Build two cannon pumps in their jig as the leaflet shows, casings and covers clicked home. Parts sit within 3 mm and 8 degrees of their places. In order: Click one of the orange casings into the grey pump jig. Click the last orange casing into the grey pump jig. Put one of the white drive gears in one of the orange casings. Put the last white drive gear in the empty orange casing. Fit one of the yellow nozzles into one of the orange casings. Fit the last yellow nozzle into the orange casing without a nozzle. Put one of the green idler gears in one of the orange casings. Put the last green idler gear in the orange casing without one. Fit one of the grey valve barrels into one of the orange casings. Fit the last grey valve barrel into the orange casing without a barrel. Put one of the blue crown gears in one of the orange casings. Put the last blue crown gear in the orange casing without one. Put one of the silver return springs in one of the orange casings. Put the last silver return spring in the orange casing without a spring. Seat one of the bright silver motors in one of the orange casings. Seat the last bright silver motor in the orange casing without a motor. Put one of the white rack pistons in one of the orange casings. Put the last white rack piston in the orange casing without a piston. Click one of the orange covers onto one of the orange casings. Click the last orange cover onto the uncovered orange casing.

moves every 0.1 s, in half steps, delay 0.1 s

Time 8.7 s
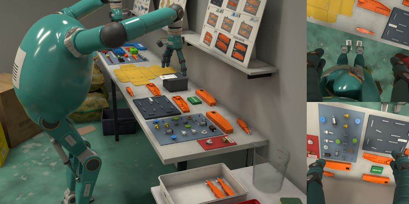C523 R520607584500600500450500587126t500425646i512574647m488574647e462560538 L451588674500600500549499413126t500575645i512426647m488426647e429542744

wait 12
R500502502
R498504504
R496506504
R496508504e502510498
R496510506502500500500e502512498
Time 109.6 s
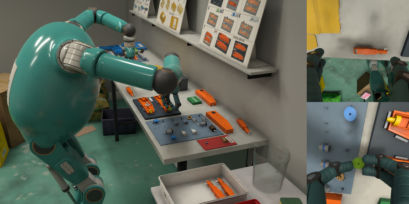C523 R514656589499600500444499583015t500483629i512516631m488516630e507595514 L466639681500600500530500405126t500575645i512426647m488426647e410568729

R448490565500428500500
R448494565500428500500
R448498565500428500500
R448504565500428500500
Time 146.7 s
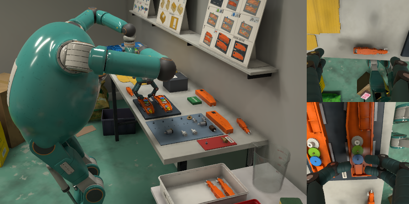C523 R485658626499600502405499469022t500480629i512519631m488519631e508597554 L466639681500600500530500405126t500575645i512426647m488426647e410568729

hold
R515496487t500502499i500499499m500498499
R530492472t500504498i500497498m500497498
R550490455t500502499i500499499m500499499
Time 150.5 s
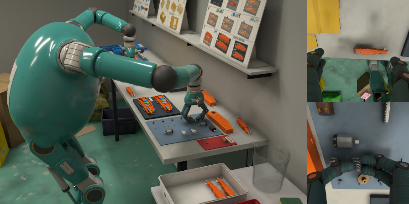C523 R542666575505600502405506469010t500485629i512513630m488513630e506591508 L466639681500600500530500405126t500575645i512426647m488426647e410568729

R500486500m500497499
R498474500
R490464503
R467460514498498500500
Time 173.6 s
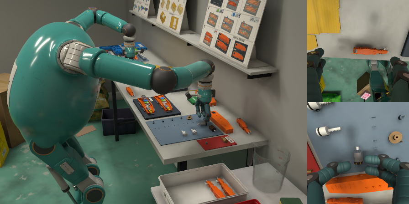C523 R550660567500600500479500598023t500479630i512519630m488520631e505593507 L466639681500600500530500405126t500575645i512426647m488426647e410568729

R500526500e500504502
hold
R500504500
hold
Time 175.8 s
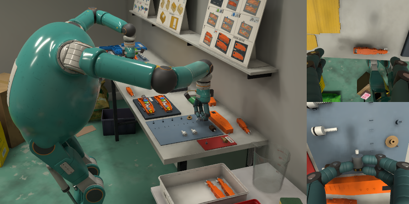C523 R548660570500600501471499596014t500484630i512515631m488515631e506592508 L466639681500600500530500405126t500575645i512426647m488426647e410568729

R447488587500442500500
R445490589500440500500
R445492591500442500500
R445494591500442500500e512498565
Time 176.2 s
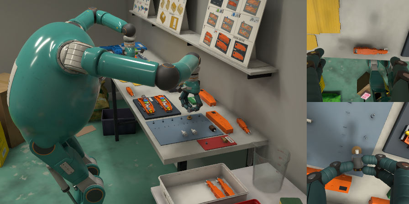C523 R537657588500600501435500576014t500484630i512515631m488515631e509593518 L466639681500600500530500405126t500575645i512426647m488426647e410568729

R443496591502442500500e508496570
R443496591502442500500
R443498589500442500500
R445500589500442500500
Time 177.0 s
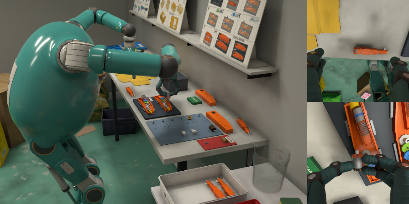C523 R513655627500600501400500498014t500484630i512515631m488515631e509593552 L466639681500600500530500405126t500575645i512426647m488426647e410568729

R465502556502464500500
R480508535500478500500
R491516517500490500500
R496514504
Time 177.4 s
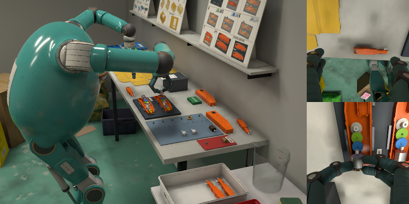C523 R505656640499600501405500470014t500484630i512515631m488515631e506594564 L466639681500600500530500405126t500575645i512426647m488426647e410568729

hold
R500500500
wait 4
R500502502
R500504502500498500500
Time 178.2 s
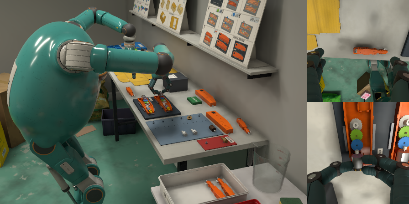C523 R504658640499600501405500469014t500484630i512515631m488515631e506595565 L466639681500600500530500405126t500575645i512426647m488426647e410568729

R500506500
R500508498
R500508500
R500506500
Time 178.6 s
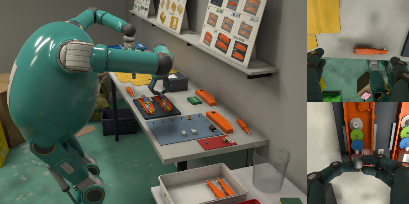C523 R504659641499600501405500468014t500484630i512515631m488515631e505595565 L466639681500600500530500405126t500575645i512426647m488426647e410568729

hold
R500502500
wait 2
Rt500505497i500496498m500496498
Rt500502499i500499499m500498499
Rt500499500i500501500m500501500
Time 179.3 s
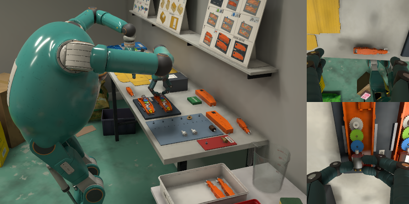C523 R504660641499600501405500468014t500484630i512515631m488515631e505596565 L466639681500600500530500405126t500575645i512426647m488426647e410568729

Rt500498500i500502500m500502500
hold
Rt500498500m500502500
R500498500t500499500
R500494500
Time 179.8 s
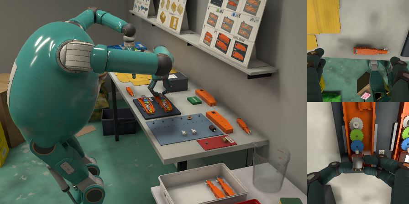C523 R504660641499600502405500468018t500482630i512517631m488517631e505596565 L466639681500600500530500405126t500575645i512426647m488426647e410568729

R500486498
R501476488
R506470472m500499499e516478471
R517476439500502498500
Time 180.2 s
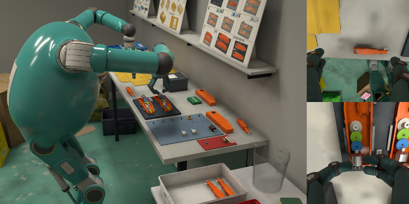C523 R504656639499600502405500468019t500481630i512517631m488518631e506595564 L466639681500600500530500405126t500575645i512426647m488426647e410568729

R523488409500502496500
R528496388t500501499
R529502380500500498500
R531504378500500496500
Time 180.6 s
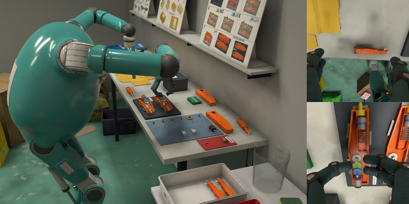C523 R510654618502600502405502469018t500482630i512517631m488517630e511592546 L466639681500600500530500405126t500575645i512426647m488426647e410568729

R531504378500500496500
R529504376500502498500e483480379
R529506376500502498500e475476383
R531506376500500496500
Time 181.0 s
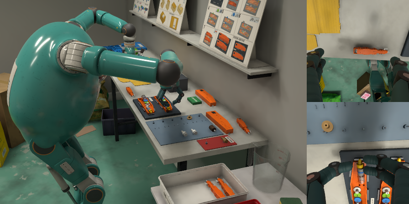C523 R516655591505600503405505470018t500482629i512517631m488517630e509590518 L466639681500600500530500405126t500575645i512426647m488426647e410568729

R529506376500500496500
R531502378500500496500
R529504380
R526508392500502498500
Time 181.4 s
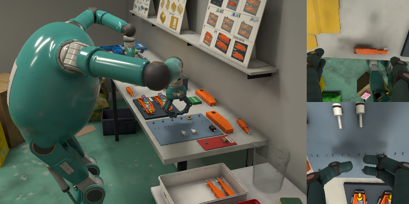C523 R523656565508600503405508470018t500482629i512517631m488517630e500584494 L466639681500600500530500405126t500575645i512426647m488426647e410568729

R523512409500502496500
R518514431
R511516451
R506512474
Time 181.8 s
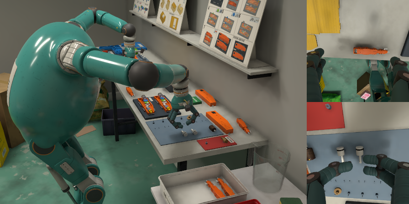C523 R528659547510599503405510471018t500482629i512517631m488517630e490579481 L466639681500600500530500405126t500575645i512426647m488426647e410568729

hold
hold
hold
R498514500500498500500
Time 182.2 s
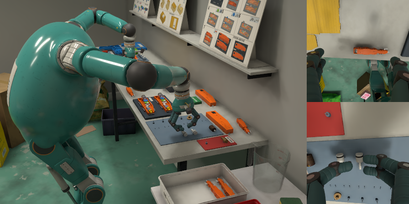C523 R528660544510599503405510471018t500482629i512517631m488517630e489579479 L466639681500600500530500405126t500575645i512426647m488426647e410568729

R498528500502496500500
R500532500
R500524500
R500514500
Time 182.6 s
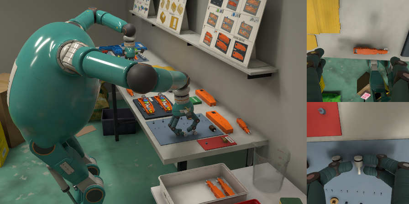C523 R528665544510599504405510469018t500482629i512517631m488517630e489581480 L466639681500600500530500405126t500575645i512426647m488426647e410568729

hold
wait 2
R498502500t500505500i500495500m500495500
R498502498
Ri500495500m500495500
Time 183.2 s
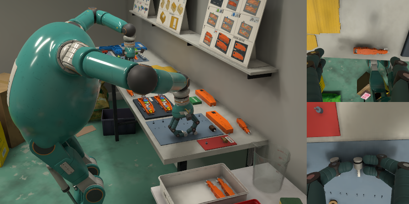C523 R528666544510599504405510469016t500483629i512516631m488516630e489582480 L466639681500600500530500405126t500575645i512426647m488426647e410568729

Rt500498500m500495500
Rt500500499i500499499m500499499
Rt500503498i500498498m500499498
Rm500500499
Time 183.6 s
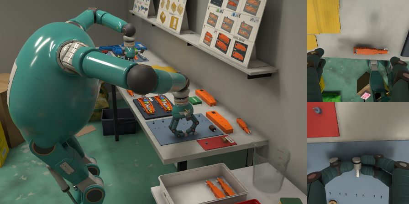C523 R528666544510599504405510469011t500484630i512512631m488512631e489582480 L466639681500600500530500405126t500575645i512426647m488426647e410568729

Ri500498499m500498499
hold
hold
R500494500
R500486502e500486500
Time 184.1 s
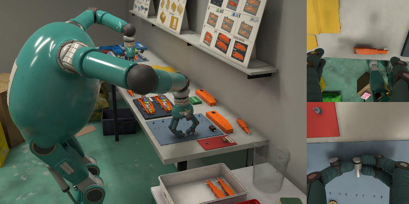C523 R528666544510599504405510469010t500485629i512513630m488512630e489582480 L466639681500600500530500405126t500575645i512426647m488426647e410568729

R498474504
R493466512
R476468537
R462474564498498498500
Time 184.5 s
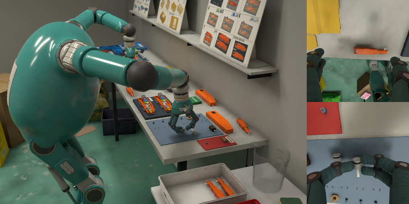C523 R527661546510599504405510469010t500485629i512513630m488512630e489579480 L466639681500600500530500405126t500575645i512426647m488426647e410568729

R451480583
R447480591498500500500
R445480593498500500500
R443482591498500498500
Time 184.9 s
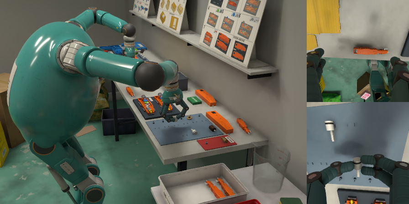C523 R517656562510599503406511468010t500485629i512512630m488512630e496582488 L466639681500600500530500405126t500575645i512426647m488426647e410568729

R443486593498500498500e547520589
R443488593496500500500
R443492593
R443496593498500500500
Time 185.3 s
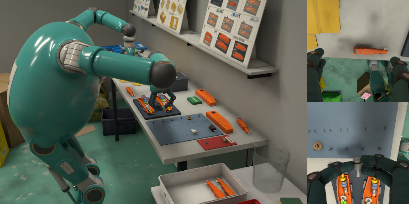C523 R505652582511599501406511468010t500485629i512512630m488512630e506587507 L466639681500600500530500405126t500575645i512426647m488426647e410568729

R443502591
R445508587498500498500
R452518573498502498500
R463528554498502500500
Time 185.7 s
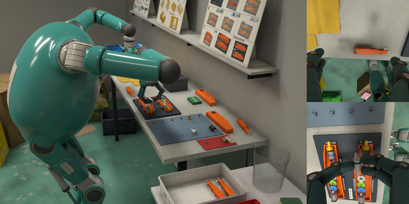C523 R492653602512599499406511468010t500485629i512512630m488512630e511593532 L466639681500600500530500405126t500575645i512426647m488426647e410568729

R478532531
R489530515
R496518504
hold
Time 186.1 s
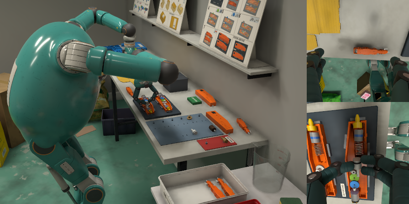C523 R487659610512599497406510469010t500485629i512512630m488512630e510598542 L466639681500600500530500405126t500575645i512426647m488426647e410568729

R500502500
hold
hold
R498500500498498500500
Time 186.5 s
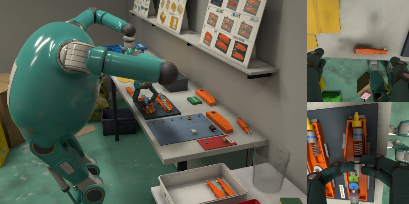C523 R487660610512599498406511469010t500485629i512512630m488512630e510598542 L466639681500600500530500405126t500575645i512426647m488426647e410568729

R496500500
R498502498
R500506494
R502508494
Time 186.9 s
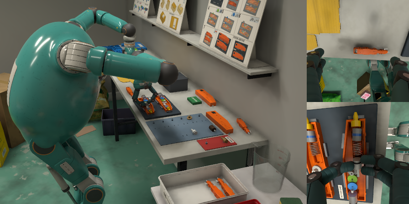C523 R486660610512599497406510468010t500485629i512512630m488512630e510598543 L466639681500600500530500405126t500575645i512426647m488426647e410568729

R500506498t500504498i500498500
R498504502
R498502504
R500502504502500500500
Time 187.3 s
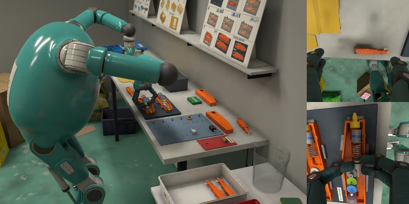C523 R486661609512599497406510468010t500485629i512513631m488513631e510599542 L466639681500600500530500405126t500575645i512426647m488426647e410568729

R500502502504500500500
R500504500508500502500
R500502498510500503500
R502502498508500504500
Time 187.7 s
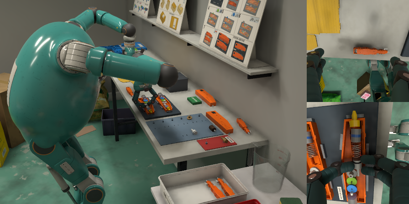C523 R486662610511599501406511468010t500485629i512513631m488513631e509600541 L466639681500600500530500405126t500575645i512426647m488426647e410568729

hold
R500500500
hold
Rt500503498m500498499
Rt500501500i500499500m500499500
Rt500499500i500501500m500501500
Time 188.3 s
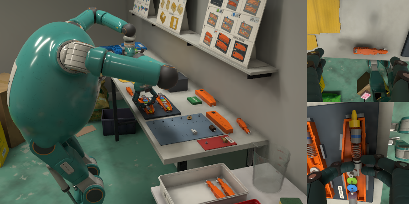C523 R486662610510599504406510469010t500485629i512513631m488513631e509600538 L466639681500600500530500405126t500575645i512426647m488426647e410568729

Rt500498500i500502500m500502500
Rt500496500i500504500m500504500
Rt500497500
hold
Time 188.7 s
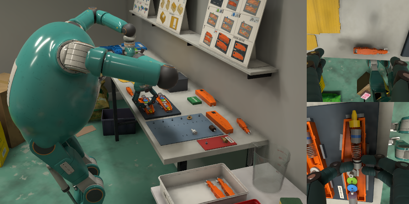C523 R486662610510599504406510469014t500483629i512514631m488514631e509600538 L466639681500600500530500405126t500575645i512426647m488426647e410568729

hold
hold
R500494500
R500488498
R508476492i500501500
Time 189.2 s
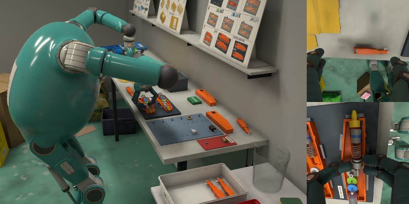C523 R486662610510599504406510469018t500482629i512517631m488517631e509600538 L466639681500600500530500405126t500575645i512426647m488426647e410568729

R517468481
R538466458498500502500
R556470435498500504500
R569474418498502504500
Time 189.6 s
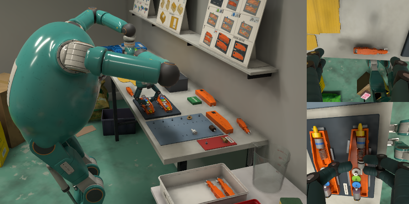C523 R490656605509600503406510469018t500482629i512517631m488517631e510595532 L466639681500600500530500405126t500575645i512426647m488426647e410568729

R577480409498502504500
R581488405498500504500
R581494405498500504500
R581500405498502504500
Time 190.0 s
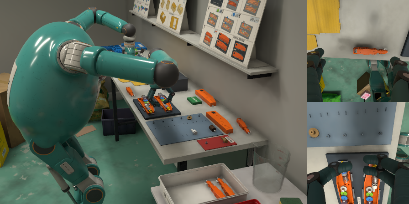C523 R507651586506600502405507469018t500482629i512517631m488517631e507588509 L466639681500600500530500405126t500575645i512426647m488426647e410568729

R581504405498502504500
R579512405498500504500e469476442
R577518409498500504500
R570522420498502504500
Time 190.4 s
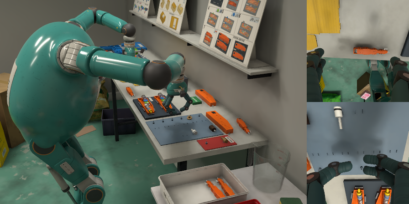C523 R524652565503600501405503470018t500482629i512517631m488517631e500583494 L466639681500600500530500405126t500575645i512426647m488426647e410568729

R558526433
R543528449498500500500
R528524466498500500500
R513514483498500500500
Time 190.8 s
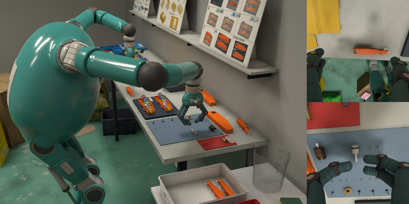C523 R537658550501600500404501471018t500482629i512517631m488517631e496583489 L466639681500600500530500405126t500575645i512426647m488426647e410568729

hold
R502500500
hold
R500502500
R500516500502498500500
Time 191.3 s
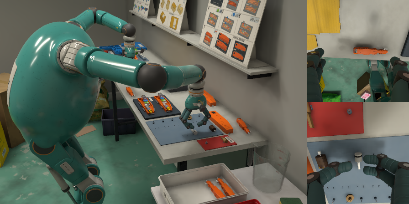C523 R539660548500600500404500470018t500482629i512517631m488517631e496584489 L466639681500600500530500405126t500575645i512426647m488426647e410568729

R500528500502496502500
R500530498
R500524500
R500514500
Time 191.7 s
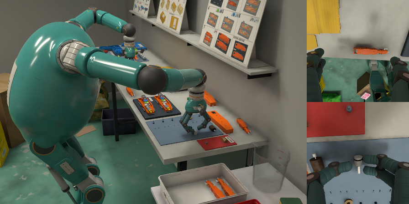C523 R539664548500600500405500469018t500482629i512517631m488517631e496586489 L466639681500600500530500405126t500575645i512426647m488426647e410568729

hold
hold
hold
R498500500t500505500i500494499m500495500
hold
